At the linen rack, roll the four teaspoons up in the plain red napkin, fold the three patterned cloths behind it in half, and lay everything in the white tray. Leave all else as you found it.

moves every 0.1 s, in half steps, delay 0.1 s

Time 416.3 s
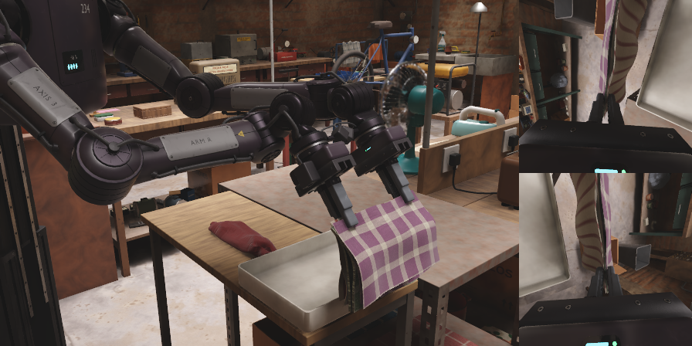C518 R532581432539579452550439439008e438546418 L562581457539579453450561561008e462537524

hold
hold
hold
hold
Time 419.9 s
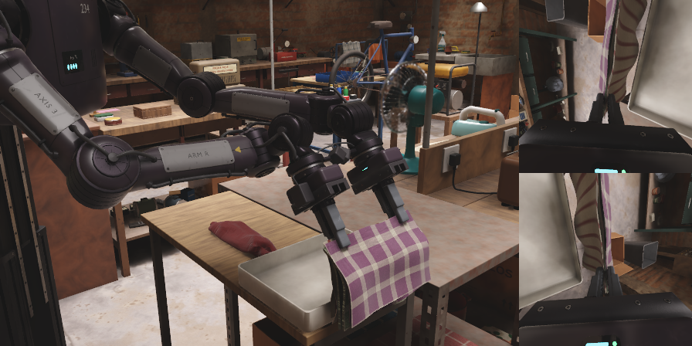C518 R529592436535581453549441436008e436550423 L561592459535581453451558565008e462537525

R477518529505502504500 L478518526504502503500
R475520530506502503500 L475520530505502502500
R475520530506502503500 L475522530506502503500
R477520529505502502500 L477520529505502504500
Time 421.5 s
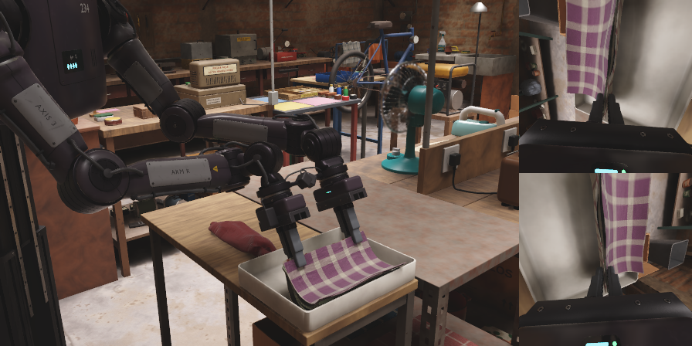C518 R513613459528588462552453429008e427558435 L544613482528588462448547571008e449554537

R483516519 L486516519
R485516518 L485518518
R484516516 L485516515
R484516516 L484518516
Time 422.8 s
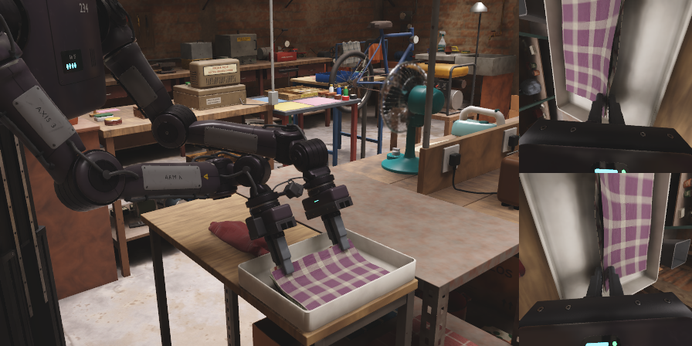C518 R507620466529587461551451429010e424559442 L539619489529587460449549570009e443559542

R495494503501500502512 L492500507504500503519
R495492503 L495492503e499500494
R493492504500500500503 L491494505500500500503e497502495
R489492509 L490494508
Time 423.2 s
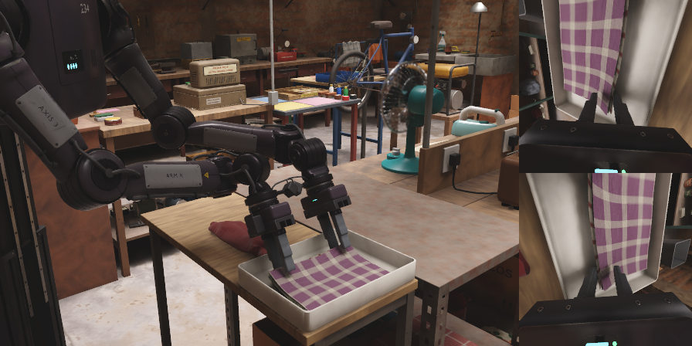C518 R507619467528587461552452429028e425559442 L538619490529588461448548571028e442560542

R488494511 L489492513500500500503
R489494513 L489492513
R490492510500500500505 L490494510
R492486507 L492488507
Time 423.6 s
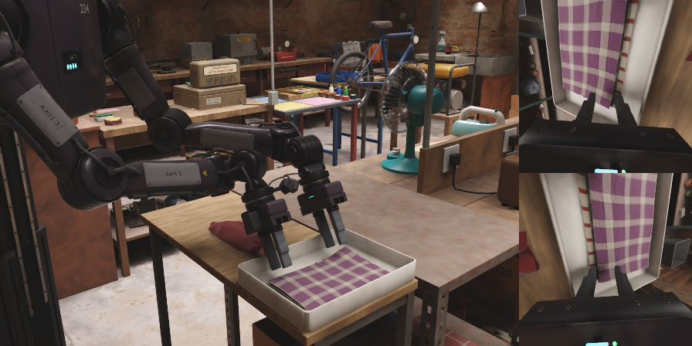C518 R505618469528587461552451429031e425559442 L536618493528587461448549570034e439561543

R495482503503498501500 L493482504503498501504
R496474500506498503500 L495474503506498503500
R495468498507496505504 L493468504507498505500
R497460499507496505500 L495460503507496505500
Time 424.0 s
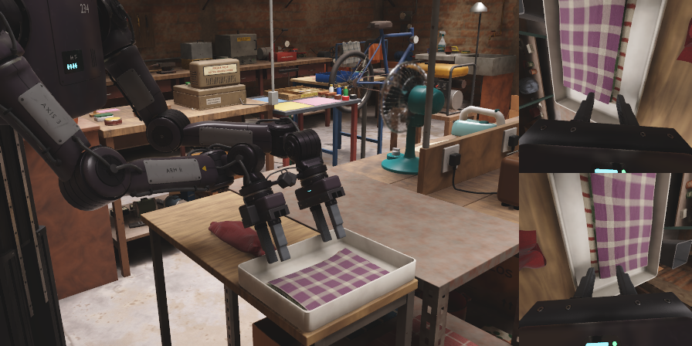C518 R504615471528589463553454429036e427558440 L535615494528589463447546571038e439561543

R498460496507496505500 L494460501507496505500
R499474498505498504500 L496474500505498504500
hold
hold
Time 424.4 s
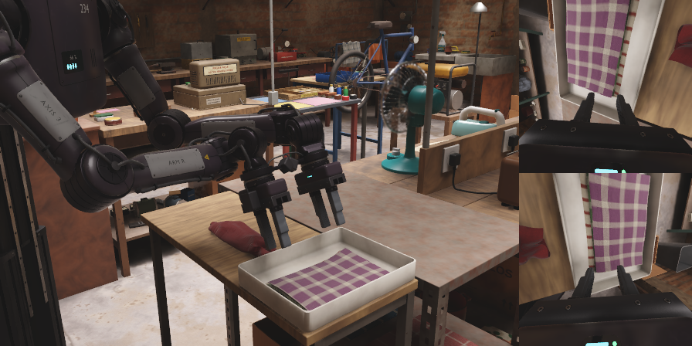C518 R504608470525591468556459428040e429556435 L534607495525591468444541572038e440560539

R496498500 L498498501
hold
hold
hold
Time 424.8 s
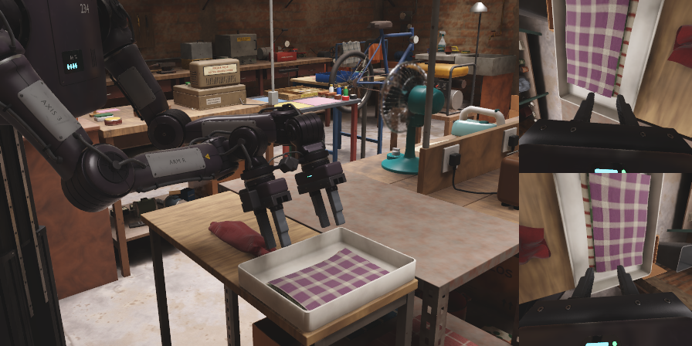C518 R504608471525591468556459428040e430556435 L534607495525591468444541572038e440560539

R498498496 L498498496
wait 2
R497498499
hold
R494496501500494500503 L490496508503494501505
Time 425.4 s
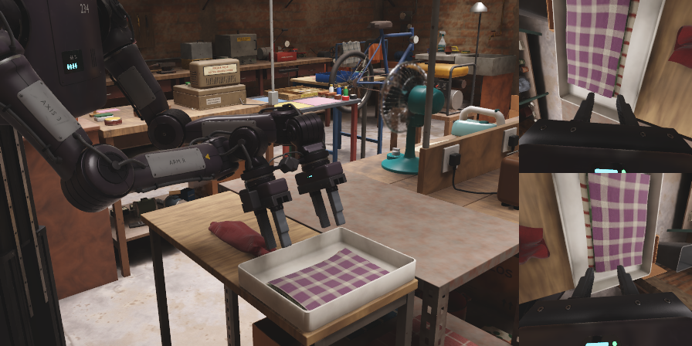C518 R504608470525591468556459428040e430556435 L535607494525591468444541572038e441560539

R489492504504484503500 L479494523504482503500
R486490503505476504506 L469490535504476503508
R486488503504474503500 L466490537504474503500
R485490506504474503504 L466492537503474505506
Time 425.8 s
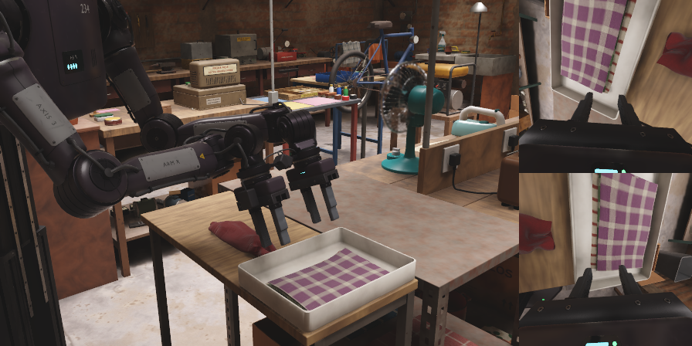C518 R502606471527593474567462436046e427558432 L530606500528592473434538564046e435563540

R488492507504474503500 L464492538503474505500
R490494508502474504503 L463494536503474505504
R490496508502472504500 L462496535502474504500
R491494509502472504503 L460496536504472503503
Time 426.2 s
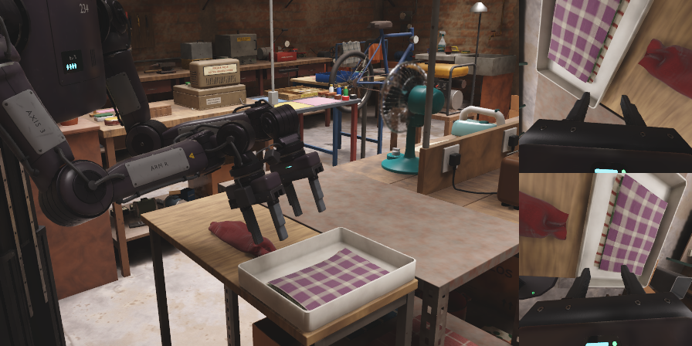C518 R500605473529594481579465450053e422561430 L522605508529594481421534550054e426567540

R490494510502474504500 L458496537504472503500
R492496511502472504503 L458496535502472504503
R493498513502472504500 L457498533500472504500
R494498515501472502503 L454498532500472504503
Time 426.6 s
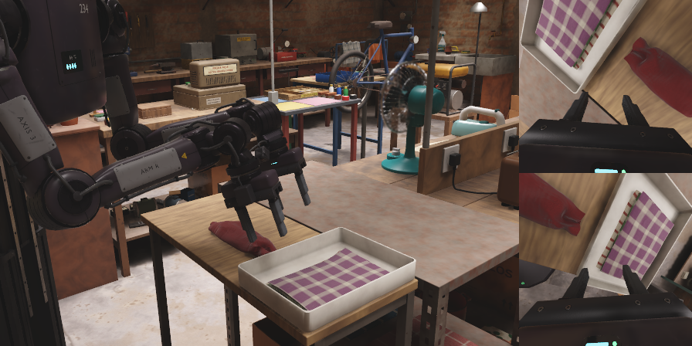C518 R499604475529595489589469468059e416564431 L513604516530595489411532532060e416569542

R494498519501470502500 L452500533502470504500
R494500519501470502500 L449502532501470502500
R495502521500470500500 L448502533501468502500
R495502523500468500505 L447502532501468502505
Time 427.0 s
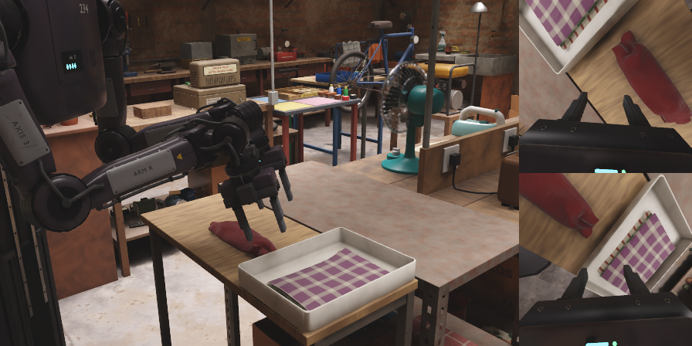C518 R498605479529595496595470489062e411566434 L503605524530595496405530511063e405570546

R494502526501466502500 L445504528501468502500
R496504525501468502500 L446506525499468503500
R496506525500470500500 L447506524499470503500
R497506524500470500505 L451506523501470502504
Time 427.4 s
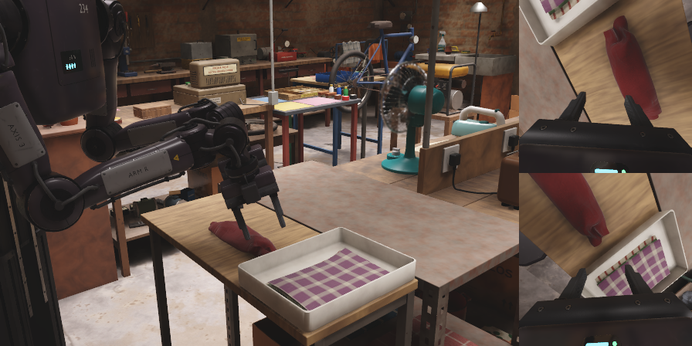C518 R497606485528596504595471513067e407567439 L491606530528596503405529487068e394569554

R497504524499472503500 L453506519501472502500
R499502519499480503500 L466504512499480503500
R498500508 L483500502
R497500499502498499500e495500496 L495500498500498500500
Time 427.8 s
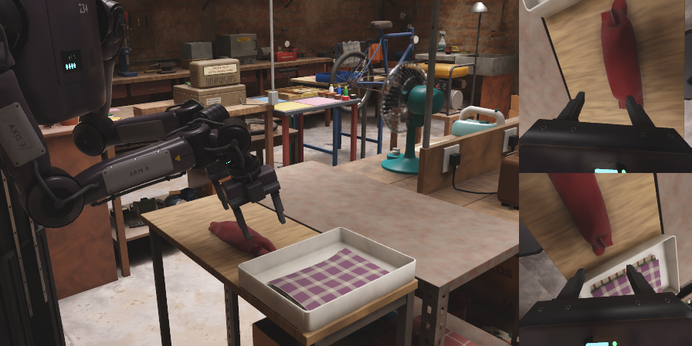C518 R497607490526596508591473530072e406567444 L483607534526596508409527470072e387567561

Re495502491
R497500499500498500503 L495500498500498500503
R496502509498490501500 L482502505501490502500
R498504517499482503500 L471504509499482503500
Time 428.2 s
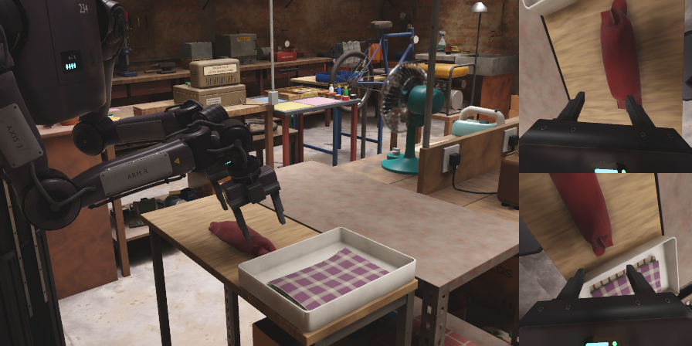C518 R497607491526596509591473532072e405567443 L482607534526596509409527468072e387567562

R498504513501488502500e503498505 L479504507
R497500504e501500493 L492500502500496500500
Re503500494
hold
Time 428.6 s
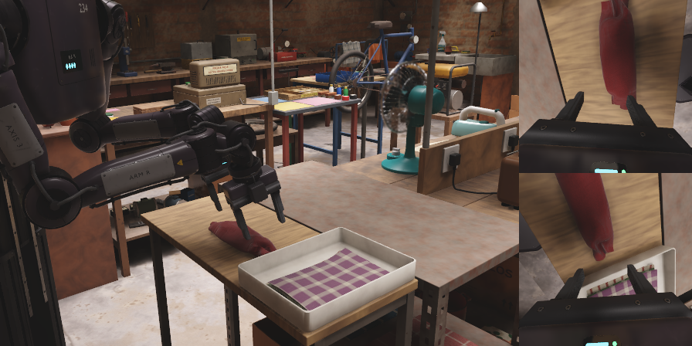C518 R497608493524596510589474538075e405567443 L478608535524597510412526461075e384565564

Re509498495
hold
R496500502500496500503 L491500500500498500503
R497504511499488503500e514494508 L480506504499488503500
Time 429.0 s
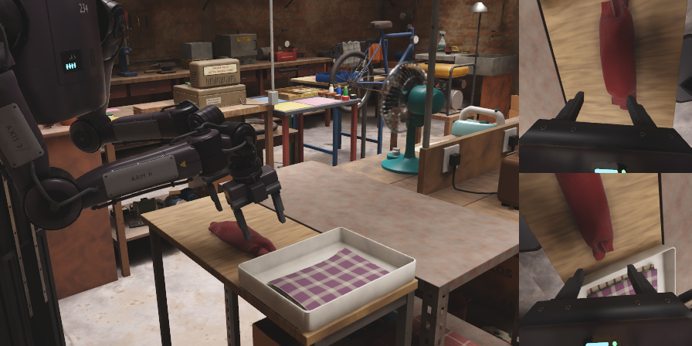C518 R497608493524596510589474538075e406567442 L478608535524597510412526461075e384565564

R497506515499484503500e521492509 L473508506499484503500
R499504510e520494503
Re518494499 L495500498500498500500
R501498497500500500500
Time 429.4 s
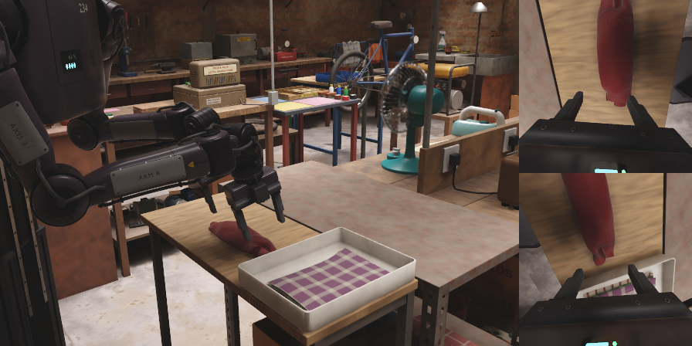C518 R497609496522597512586475545078e410566443 L475609536522597512414525455078e382564566

Re520492496
Re526490493
R496498497500500500503e526490493 L497498499500500500503
R496504505499494503500e524490498 L489502501498494501500
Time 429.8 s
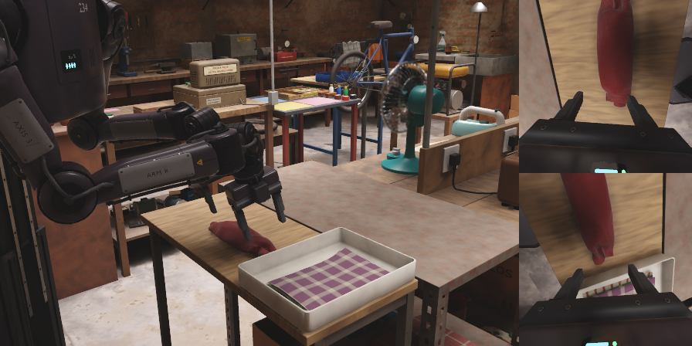C518 R497609495522597511586475545078e414564442 L475609536522597512415525454078e382564566

R498508513499486503500e526488506 L480508504499486503500
R498506513499486503500e527488503 L480508504499488503500
R497502506e522490499 L489504501
R498500501e519490494 L496500497500498500503
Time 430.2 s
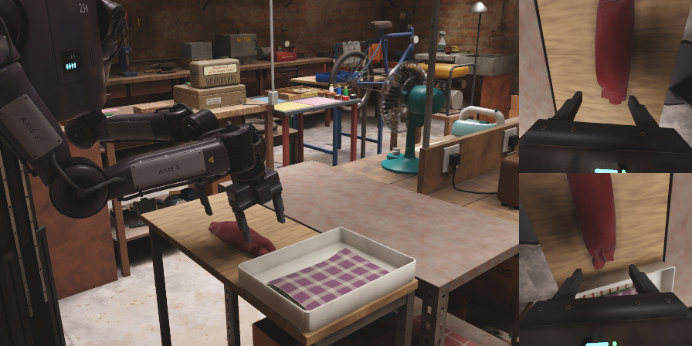C518 R497611498519597512582477552081e419562442 L472611537519597512418523448081e380563567

R499504503498496501500e520490496 L492504498498494501500
R499510510497488504503e523488504 L482510501497488504500
R497508511499488503500 L481508503499490503500
L489502501
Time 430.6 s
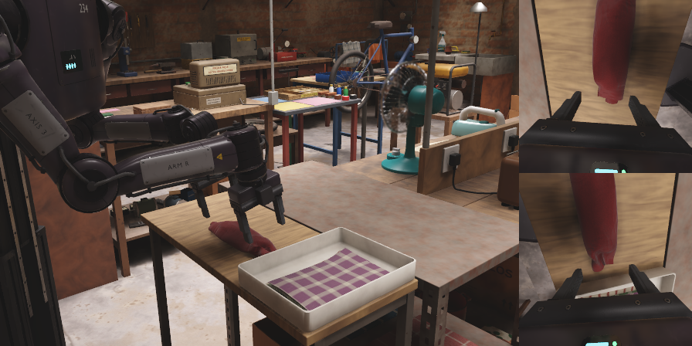C518 R497612499517598512579479557081e423560441 L470612537517598512421521443084e379563566

L495500498500498500500
hold
L499498498
hold
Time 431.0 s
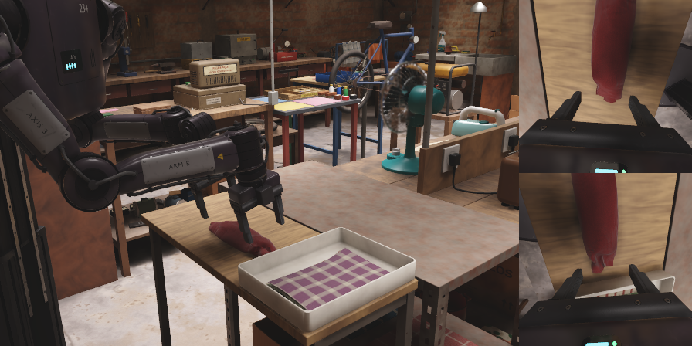C518 R497612500517598512579479558081e423560442 L469613537517598512421521442084e378563567

hold
hold
hold
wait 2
Re520488491
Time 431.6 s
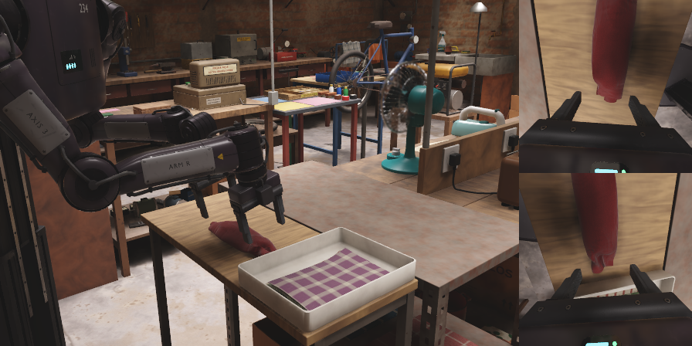C518 R497613500517598512579479558084e423560442 L469612538517598512421521442084e378563567

Re535478481
R499498498e540474478
Re540474478
Re539472476
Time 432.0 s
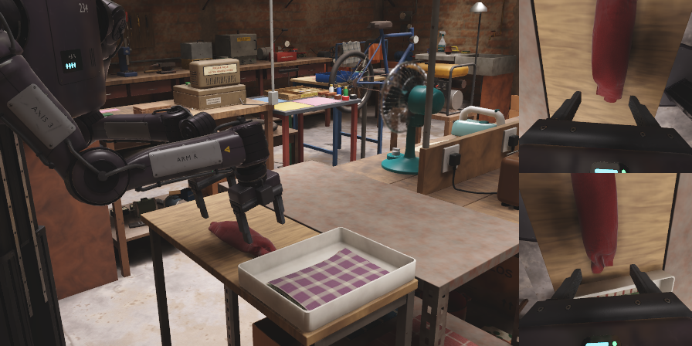C518 R497613500517598512579479558084e429556438 L469613538517598512421521442084e378563567

Re538468477
R499508498497500506500e536468499 L497508499496500505500
R502526499492500514500e533468530 L497526499491500512500
R501532502488500516500 L497534499488500516500
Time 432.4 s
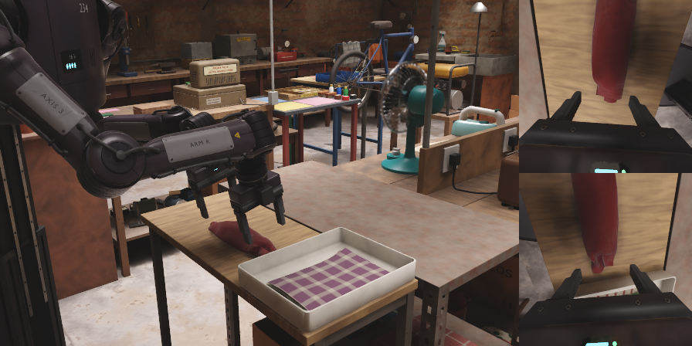C518 R497613500515598511579481558084e437550435 L469613538515598511421519442084e378563564

R501532502490500515500 L497532499490502515500
R500528500491500512500 L497528499491500512500
R497524499493500508500 L497526499494500510500
R497520499497500506500 L497522499497500506500
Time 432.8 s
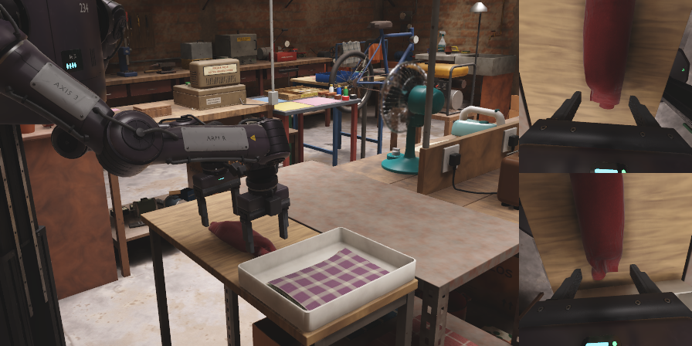C518 R498621500504600503581495559084e442544444 L469621538504600502420505441084e378566548

R496520497497500504500 L497520499497500504500
R497516499496500502500 L498516496
R496514497 L499512498498500501500
R497510499500500500500 L497510499
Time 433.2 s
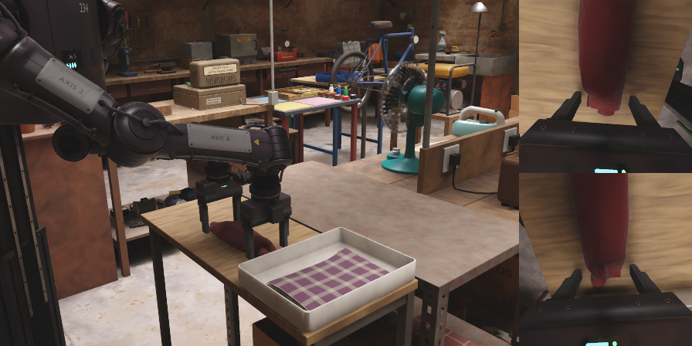C518 R498626500500600500581500559084e443542448 L469626538500600500419500441084e380566545

R497508499 L499508498
R497504499 L497506499
R497502499 L497504499
hold
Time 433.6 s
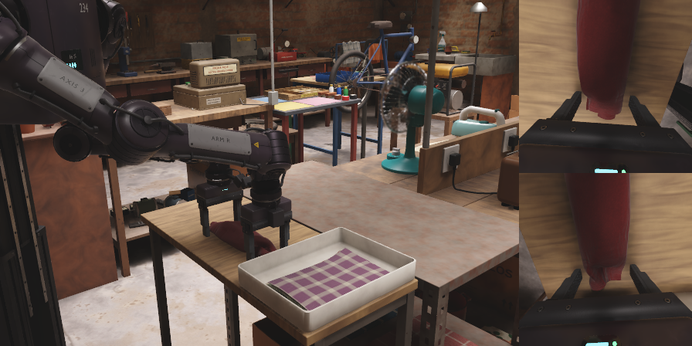C518 R498628500500600500581500559084e443541449 L469628538500600499419499441084e380566545

hold
R496498497500500500492 L499498498500500500492
hold
hold
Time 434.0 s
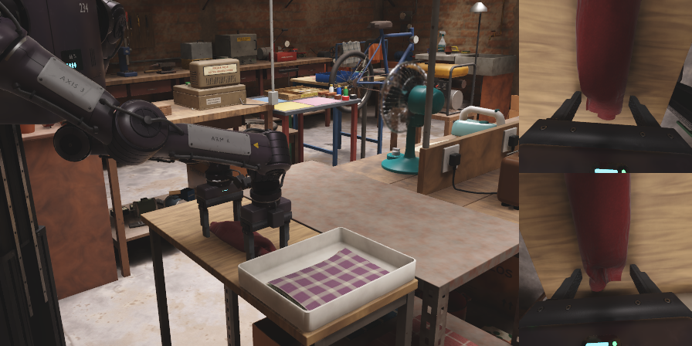C518 R498628500500600500581500559084e443541449 L469628538500600499419499441084e380566545

L496500497
hold
hold
hold
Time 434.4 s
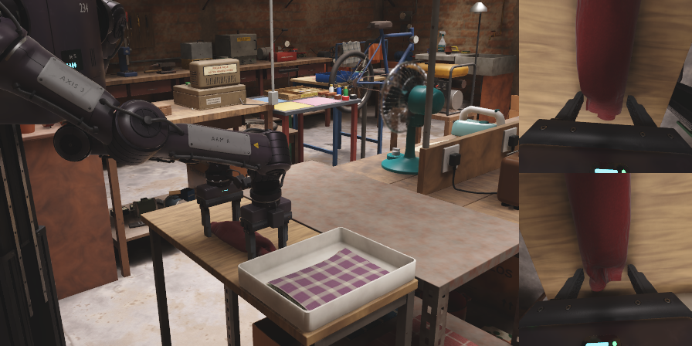C518 R498628500500600500581500559076e443542449 L469628538500600499419500441076e380566546

R499498498500500500492 L497498499500500500492
hold
hold
R496498497500500500491 L499498498500500500492
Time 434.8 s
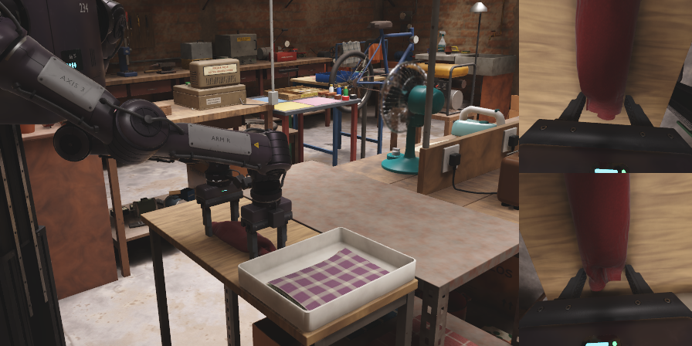C518 R498628500500600500581501559068e443541449 L469628538500600499419500441068e380566546

hold
hold
R496498497500500500493 L497500499500500500491
hold
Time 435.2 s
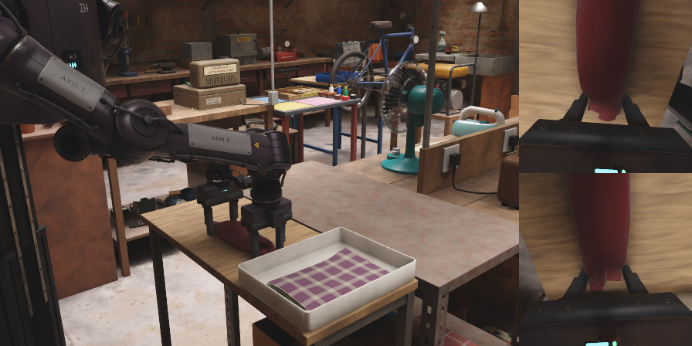C518 R498628500500600499581501559053e443541449 L469628538500600499419499441053e380566545

hold
hold
hold
hold
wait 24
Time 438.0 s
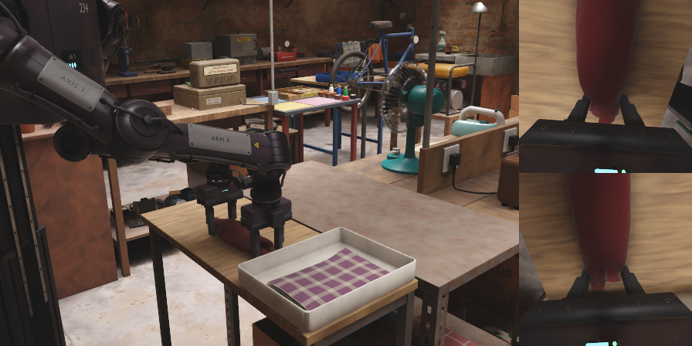C518 R498628500500600499581501559052e443541449 L469628538500600499419499441051e380566545

hold
hold
hold
hold
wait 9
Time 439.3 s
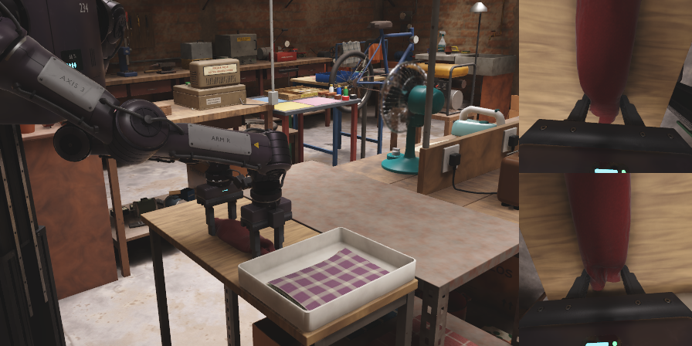C518 R498628500500600499581501559052e443541449 L469628538500600499419499441051e380566545

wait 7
R497498499502500499490 L497498499500500500493
R497498499502500499490
R496498497500500500490 L498498496500500500493
R497498499
hold
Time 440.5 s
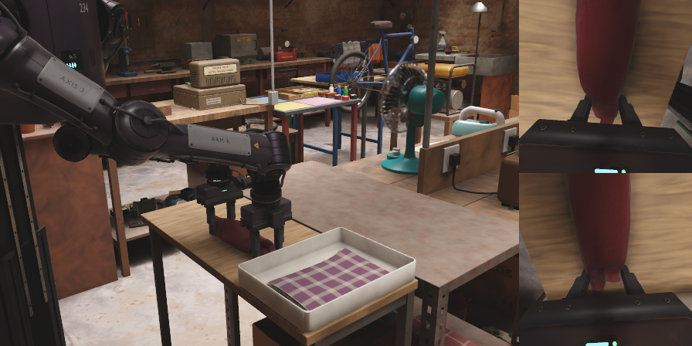C518 R498628500500600500581500559052e443542449 L469628538500600499419499441044e380566545

hold
R496498497500500500493 L497500499502500499492
hold
L497498499500500500491
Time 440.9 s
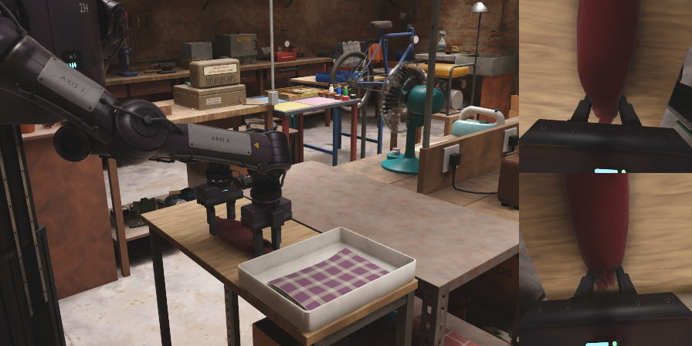C518 R498628500500600500581501559036e443541449 L469628538500600500419500441044e380566546

hold
hold
hold
hold
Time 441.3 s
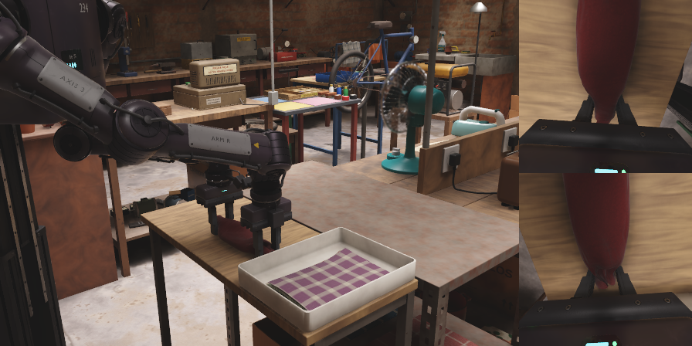C518 R498628500499600500581501559036e443541449 L469628538500600500419499441035e380566546

hold
hold
hold
R499498498500500500490 L499498498500500500490
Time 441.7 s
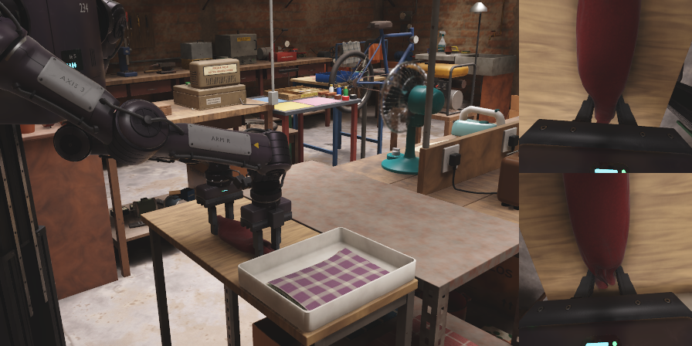C518 R498628500499600500581501559036e443541449 L469628538500600500419499441035e380566546

L499498498500500500490
L497498499500500500490
R496498497
hold
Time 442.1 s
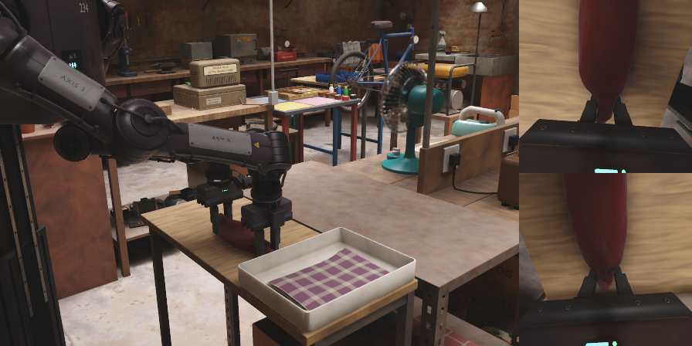C518 R498628500499600500581501559026e443541450 L469628538500600499419499441025e381567545

hold
R496498497500500500492 L497500499500500500492
hold
hold
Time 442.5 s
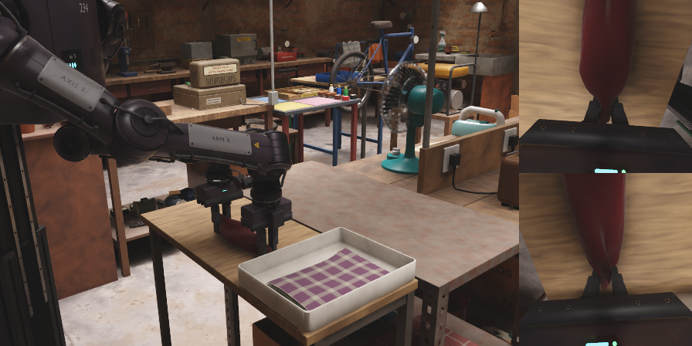C518 R498628500499600500581501559018e443541449 L469628538499600499419499441017e380566545

L499498498
R497498499500500500491 L499498498502500499491
hold
L497498499500500500503
hold
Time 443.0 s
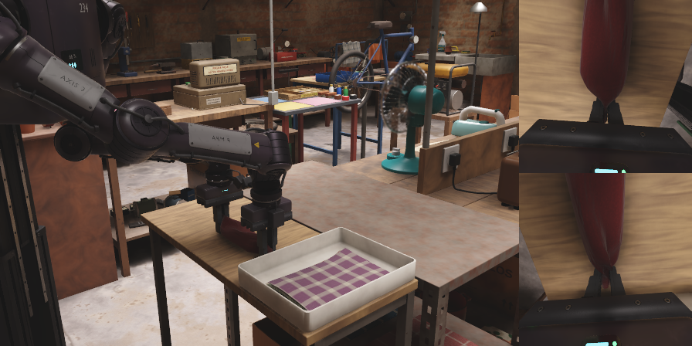C518 R498628500499600499581501559014e443541450 L469628538500600500419500441007e381567546

R498500496502500499493 L497500499500500500495
hold
R496498497499500498494
R497498499499500498494 L499498498500500500495
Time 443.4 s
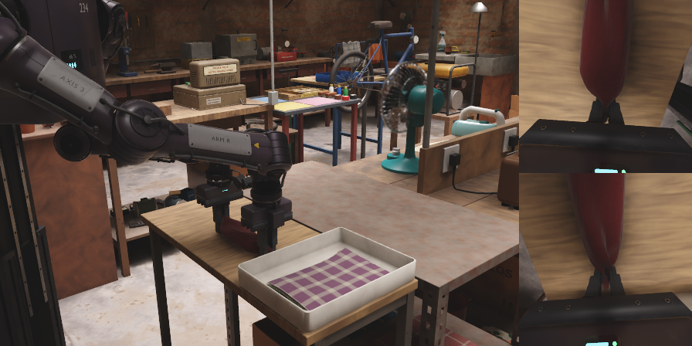C518 R498628500499600500581500559013e443541449 L469628538500600500419499441010e381566546

R497500499500500500494
hold
hold
L497498499500500500490
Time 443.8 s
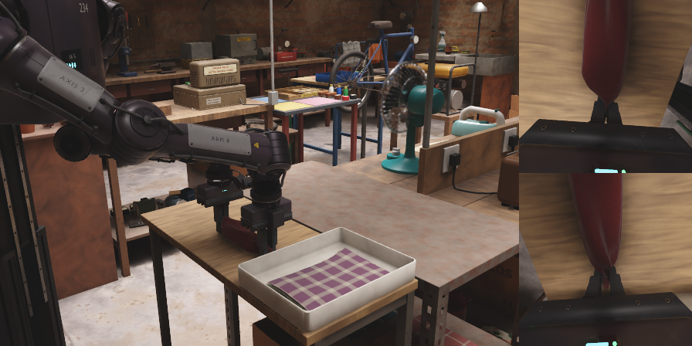C518 R498628500500600500581500559013e443541449 L469628538499600500419499441004e381567546

hold
hold
hold
hold
